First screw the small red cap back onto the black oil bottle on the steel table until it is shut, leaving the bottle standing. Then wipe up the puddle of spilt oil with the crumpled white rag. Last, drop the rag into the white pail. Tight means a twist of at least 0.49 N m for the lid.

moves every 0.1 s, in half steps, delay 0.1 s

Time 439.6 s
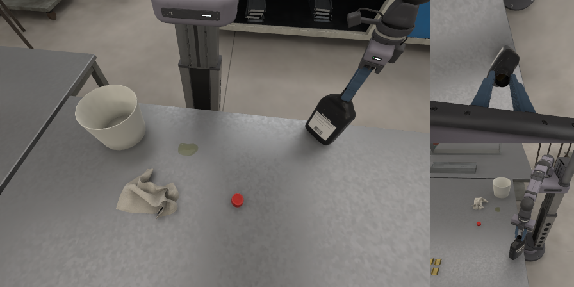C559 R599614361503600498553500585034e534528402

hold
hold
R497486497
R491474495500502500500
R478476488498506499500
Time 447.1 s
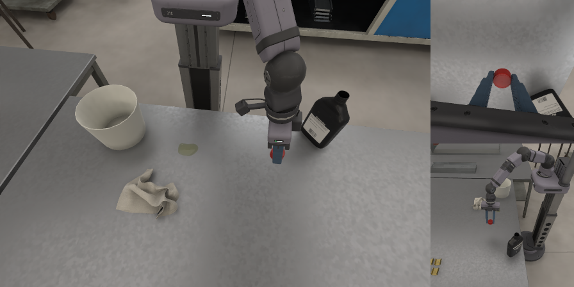C559 R547630320520598496517501599038e503519378

R569440559502460501500
R571440557502460501500
R571440557502460501500
R569440557500462500500
R568440554501462498500
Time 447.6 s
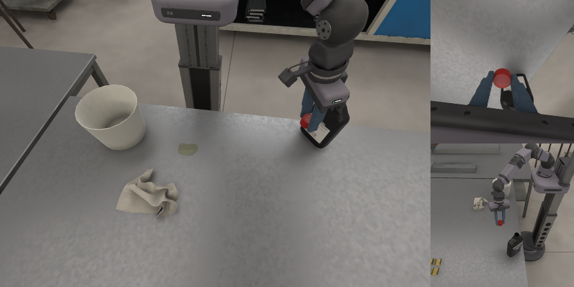C559 R566613336520598504479500598038e510510387

R569440557502460499500
R571444557502460501500
R573452560500460500500
R576480563501458498500
R576506563501458498500
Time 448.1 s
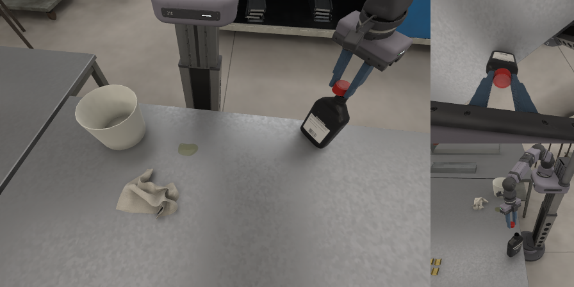C559 R586598353517598511443500582038e519510395

R563520551500466500500
R548522536500476500500
R524514519501488498500
R507504506501496498500
hold
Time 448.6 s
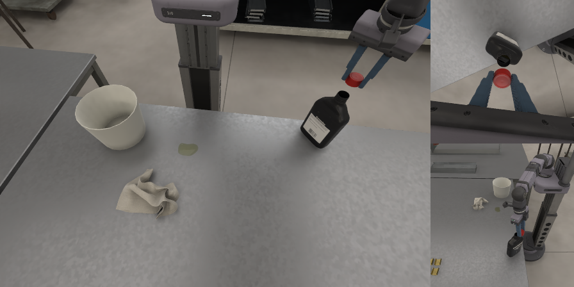C559 R598602363514598515425500567038e528521398

hold
R491510489
R483520479
R480528476
R483530479
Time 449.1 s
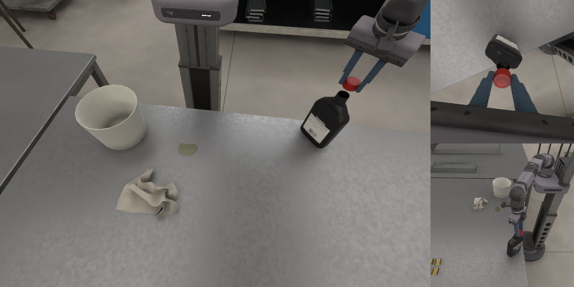C559 R596605360514598515425500567038e527521397

R491530489
R497526497
R500524500
R500532500
R499534498
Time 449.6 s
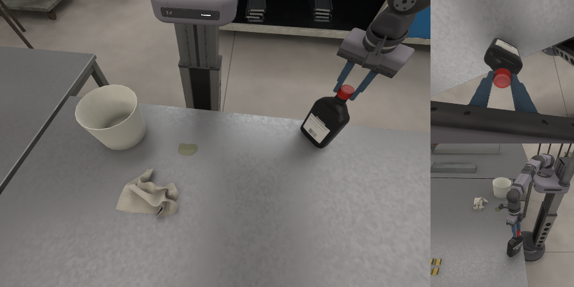C559 R594609358516597516426501567038e527523395

R499534498
hold
hold
R498512499
R499494502
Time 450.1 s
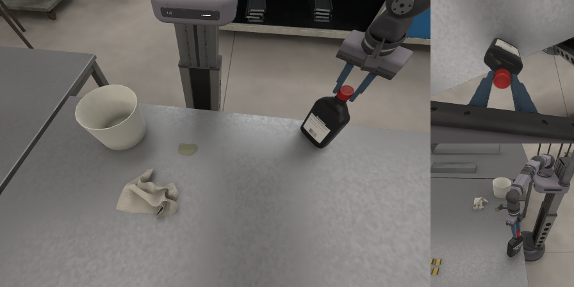C559 R594610358516597516425501567039e527524394

R506476508
R511458513
R516462523
R522474527
R517486515
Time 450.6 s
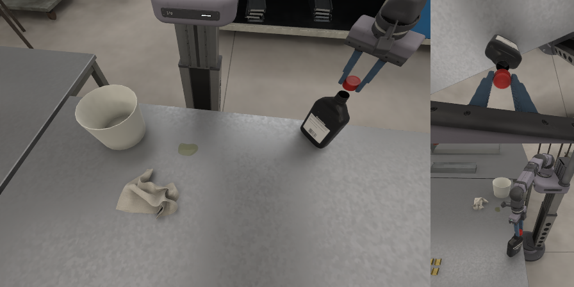C559 R596603362514598515426500567038e527521397

hold
hold
hold
R491508489
R483518481
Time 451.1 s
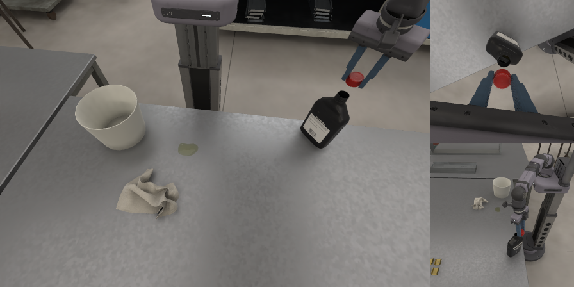C559 R598602363514598515426500567038e528521398

R478526475
R479528478
R489528487
R497528497
R500526500
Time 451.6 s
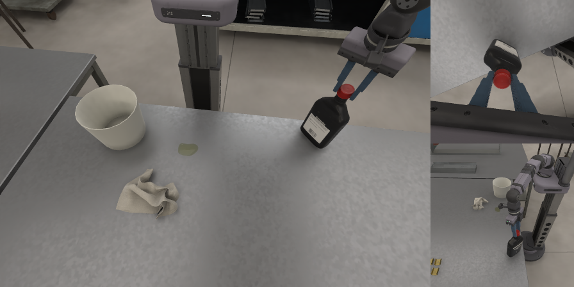C559 R593609358514598516426500567038e526523395

R500524500
R498526499
hold
hold
hold
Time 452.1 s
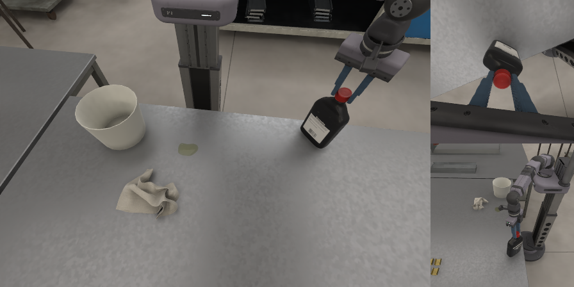C559 R593612358514598515426501567038e527524395

R500506500502500501526
R500500500500496500500
R500498500494482498500
R500494500485462496500
R499494502476440495500
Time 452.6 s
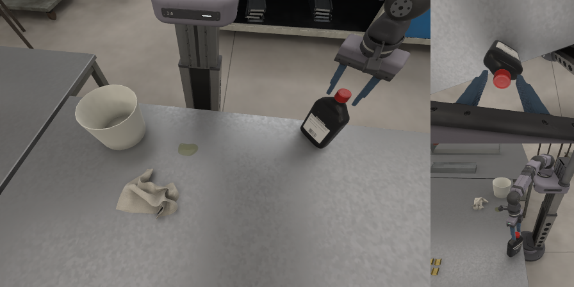C559 R593612358514598513419503559064e527523395

R501494502474424497500
R500496500476418504500
R501500498479414509500
R500504500484412512500
R500506500492416512500
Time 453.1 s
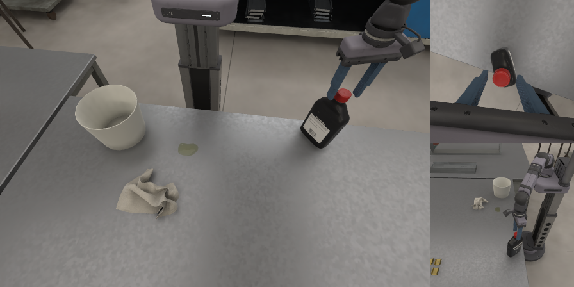C559 R593612358507600500401507487064e528518400

R500506500497430512500
R500506500500448508460
R500502500501472504460
R500500500502492501460
R500500500502500501490
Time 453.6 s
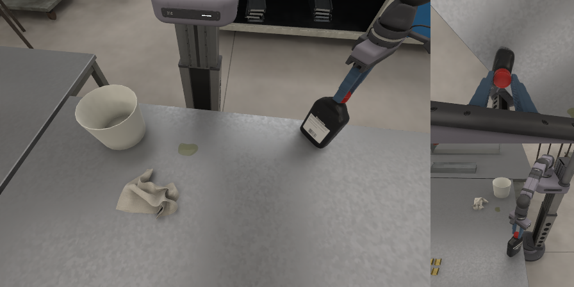C559 R593613358500600500419500442039e532525400

R500500500500502500490
R499500502500500500490
hold
hold
hold
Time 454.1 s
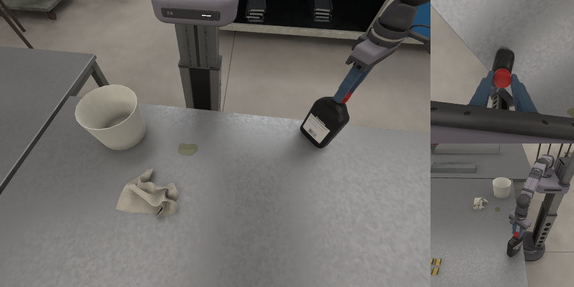C559 R593613358500600499419500442039e532525400

hold
R500502500502544501500
R500504500502588501500
R498506499500604500500
R498508499500604500500
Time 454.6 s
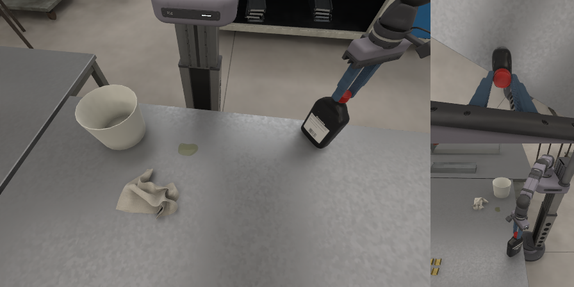C559 R594613358500600500402500480039e532526400

R498510501500604500500
R499512502500604500500
R500514500500604500500
R500516500500604500500
R500518500500606500500
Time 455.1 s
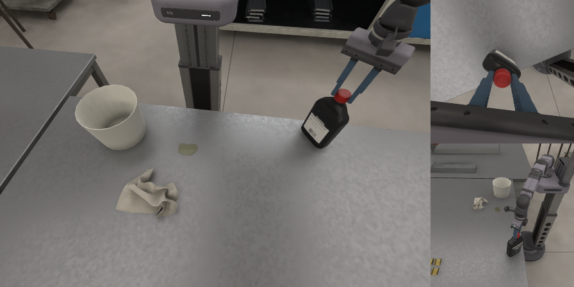C559 R593613358500600500430500571039e532527400

R500520500500604500500
R498522499498604499500
R498524499498604499500
R498526499498604499500
R498528499500604500500
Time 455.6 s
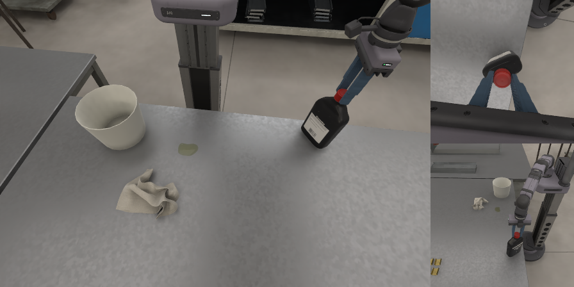C559 R594613358501600500521500598039e532527400

R496530499499604502500
R496532499499604502500
R496532499501604502500
R496534499501604502500
R496536499501604502500
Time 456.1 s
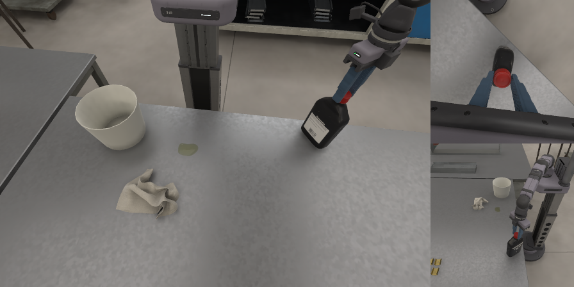C559 R594613358501600500593499537039e532527400

R496538499502606501500
R496540499502606501500
R496540499502604501500
R496540501502604501500
R496540501502596501500
